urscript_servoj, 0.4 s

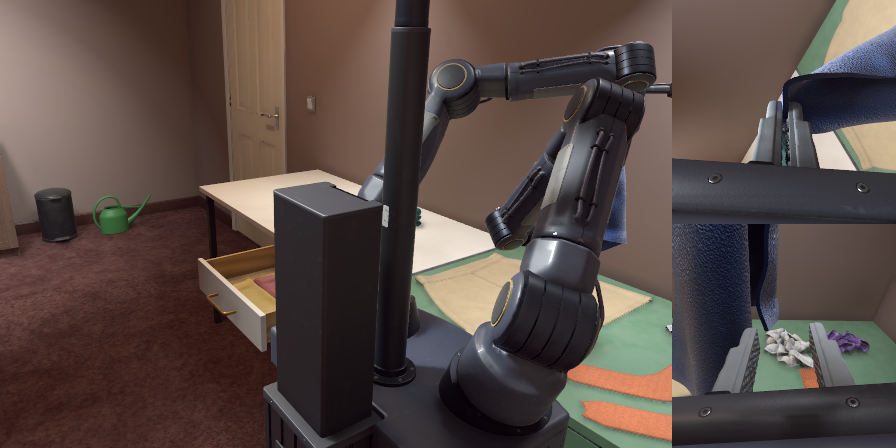R joints -38 53 7 110 -122 83 129, 538 13 1108, 96 -23 -14, -20 -95 24, 39. L joints -24 44 36 59 -92 92 -11, 615 42 1330, 71 43 -56, -48 -29 -83, 3. Torso joints 591. Base. Camera -522 -544 1491, 54 77 -33, 82 -57 2
servoj([-0.6681, 0.9246, 0.1164, 1.9225, -2.1218, 1.4436, 2.2538]) # right
rq_move(164) # right
servoj([-0.4207, 0.7662, 0.6227, 1.0363, -1.5983, 1.5994, -0.1837]) # left
rq_move(248) # left
set_torso([0.591])
set_base([0.000, 0.000, 0.0000])

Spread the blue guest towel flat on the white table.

servoj([-0.4210, 0.7663, 0.6226, 1.0361, -1.5986, 1.5998, -0.1850]) # left
rq_move(253) # left
set_base([0.000, 0.000, -0.0002])
